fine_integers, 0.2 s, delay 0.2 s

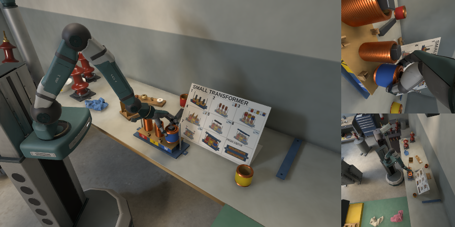R 552 174 111, 56 -30 -78, 48 88 1, 63, tips 15 7 124, 21 84 125, 5 85 125. Base. Camera 693 -685 814, -13 81 -57, 99 13 -4
55151,17387,11142,6180,23907,-2088,6290,1513,701,12434,2123,8445,12532,470,8538,12524,0,0,0

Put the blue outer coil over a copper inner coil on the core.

55106,17383,9881,6173,23895,-2086,4797,1494,2097,12432,2008,7543,12530,467,8034,12521,0,0,-2
